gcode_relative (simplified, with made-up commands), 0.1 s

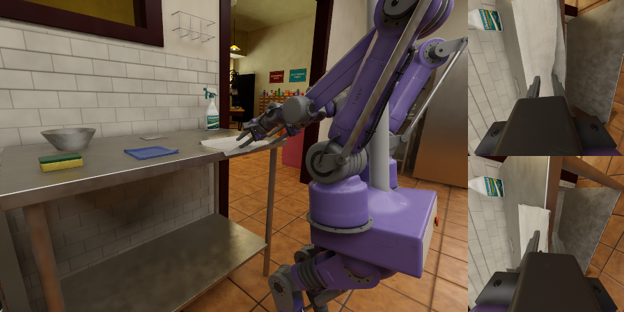R 306 -48 929, 82 0 -58, -58 0 -82, 26. L 354 107 924, 82 -10 -56, -56 0 -83, 24. Camera -283 774 1102, 69 -68 -25, -70 -71 2

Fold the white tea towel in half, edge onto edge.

T2 G91 G1 X1.8 Y-0.3 Z2.0 A0.0 B0.0 C0.0 S10.9
